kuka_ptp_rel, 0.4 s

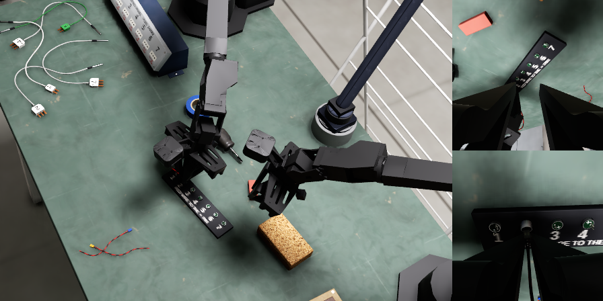R joints 57 35 77 -16 54 54, 392 -33 30, 31 8 -95, -19 98 2, 5. L joints 54 1 113 0 34 0, 319 109 131, 31 -43 -85, 81 59 0, 20. Camera 817 582 1227, -37 -43 -82, -84 53 10

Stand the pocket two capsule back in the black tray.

R: PTP_REL {A1 3.18, A2 -3.47, A3 9.49, A4 -14.63, A5 -9.89, A6 14.59}
R: GRIP(0.0)
